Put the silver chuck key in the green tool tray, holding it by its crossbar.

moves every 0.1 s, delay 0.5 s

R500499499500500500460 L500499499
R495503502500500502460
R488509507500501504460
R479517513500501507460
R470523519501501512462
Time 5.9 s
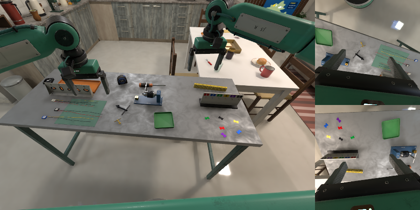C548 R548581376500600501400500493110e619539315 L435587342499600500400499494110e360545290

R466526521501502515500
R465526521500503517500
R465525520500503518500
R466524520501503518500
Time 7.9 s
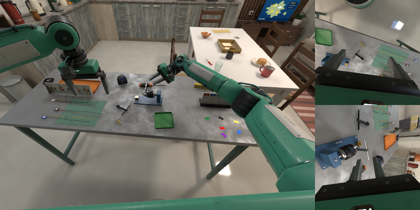C548 R488625410420560506440420505028e584586327 L435587342499600500400499494110e360545289

R501498498
R502497497
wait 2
R499500499
R494504500
R489508501
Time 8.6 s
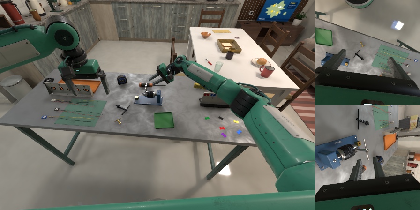C548 R488625410420560506440420505028e583587327 L435587342499600500400499494110e360545289

R485511501500499500500
R483512502
R486510501
R491506500
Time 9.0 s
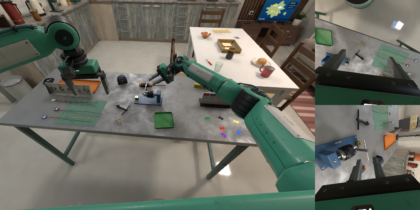C548 R488625410420560506440420505028e583587327 L435587342499600500400499494110e360545289

R497502499
hold
hold
hold
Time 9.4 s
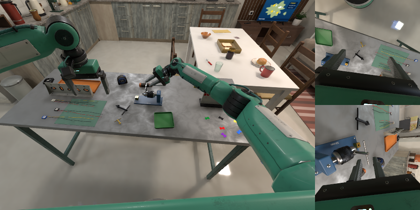C548 R481630411420560505440420505028e575588328 L435587342499600500400499494110e360545289

R501498498501500500472
hold
R501499499
hold
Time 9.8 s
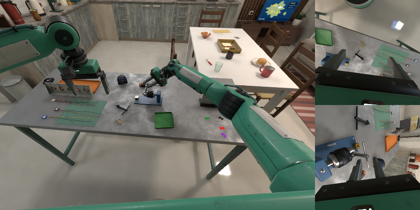C548 R479632411420560506440420505028e572589328 L435587342499600500400499494110e360545289

hold
hold
R501494499
R501489498
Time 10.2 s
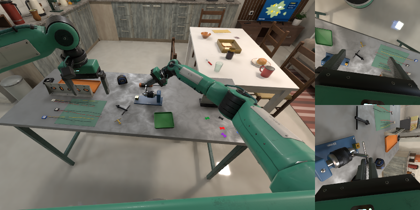C548 R479632411420560506440420504004e572589328 L435587342499600500400499494110e360545289

R502482496500500499500e505488503
R505479491500500496500
R511484480499500491500
R517493470498500486500
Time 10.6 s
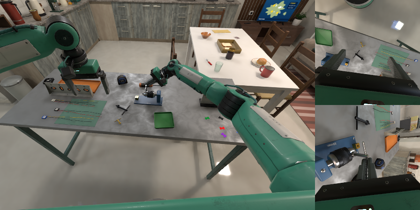C548 R479632411420560506440420504003e572589328 L435587342499600500400499494110e360545289

R519501467498500484500
R518505468498500483500
R516508471498499482500
R515508473498499482500
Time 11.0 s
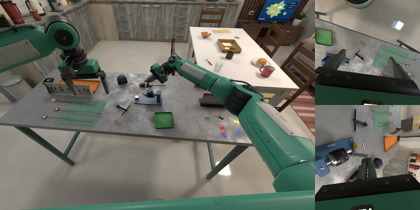C548 R480625409423564506436423504003e576584329 L435587342499600500400499494110e360545289

R514510474498500482500
R514511475498500482500
R514512476498500482500
R514513477498500482500
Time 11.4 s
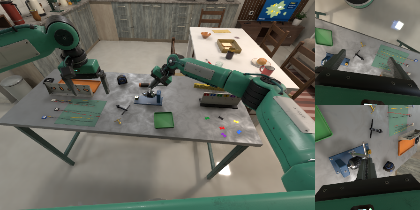C548 R488626396441581505419441506003e588576329 L435587342499600500400499494110e360545289

R514514477498500482500
R513516477498500483500
R512520478498500483500
R512523480498500482500
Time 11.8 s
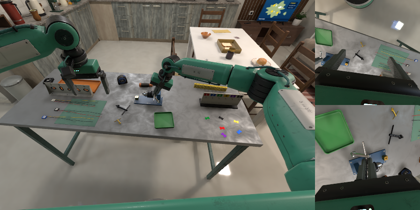C548 R494631385465594503407465507003e590568330 L435587342499600500400499494110e360545290

R510527482499500483500
R509529485499500486500
R506525490499500491500e480508503
R503518496500500495500
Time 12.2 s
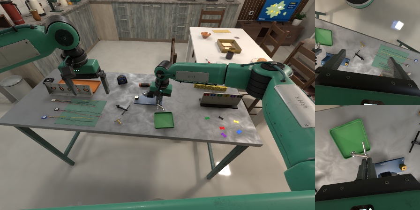C548 R500638376491600501401491508003e586563331 L435587342499600500400499494110e360545290

R502508498
hold
R501499499
hold
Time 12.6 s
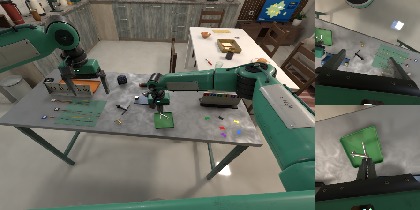C548 R504651369514599499401514508003e578565333 L435587342499600500400499494110e360545290

hold
hold
R501500499
R502502499
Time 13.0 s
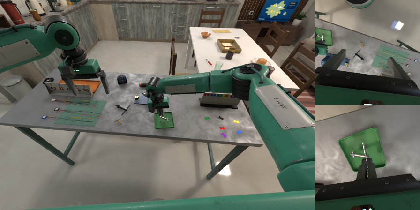C548 R504654368517598499402517508003e575566333 L435587342499600500400499494110e360545289

R502504500
R502505500
R501505500
R501505500
R500505499
R499504499
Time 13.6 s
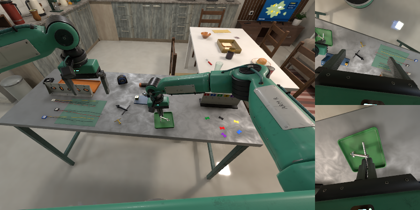C548 R504655368517599499402517508003e575567333 L435587342499600500400499494110e360545290

R499504499
R499505499
R499505499
R500504499
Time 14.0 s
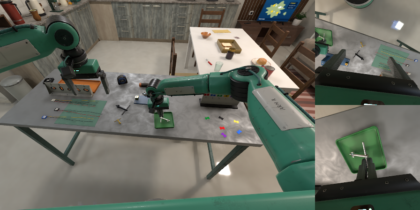C548 R504657369517598499402517508003e574568333 L435587342499600500400499494110e360545290

R500505499
R501505499
R501499499
hold
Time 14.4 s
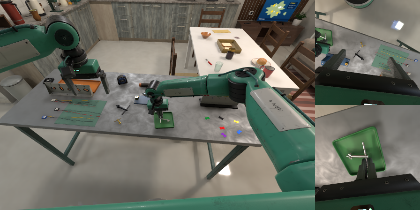C548 R503660369517599499402517508003e573570333 L435587342499600500400499494110e360545290

hold
hold
hold
hold
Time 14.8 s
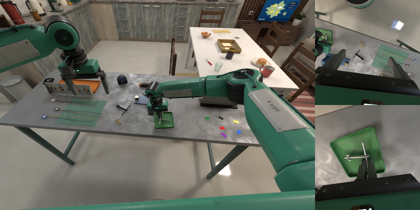C548 R503661369517599499402517508003e572571333 L435587342499600500400499494110e360545290

R501498500
R501497500
hold
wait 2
R501499499500500500514
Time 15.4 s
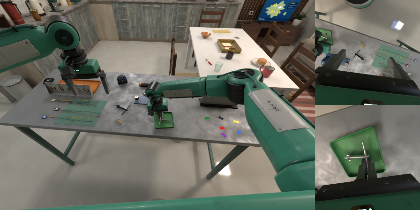C548 R503661369517599499402517508003e572571333 L435587342499600500400499494110e360545290

hold
hold
hold
R501493498
R501482499
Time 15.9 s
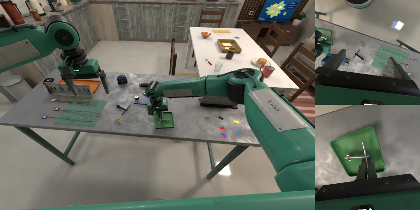C548 R503661369517599499402517508003e572570333 L435587342499600500400499494110e360545290

R501468499
R500455499
R500453499
R501459500
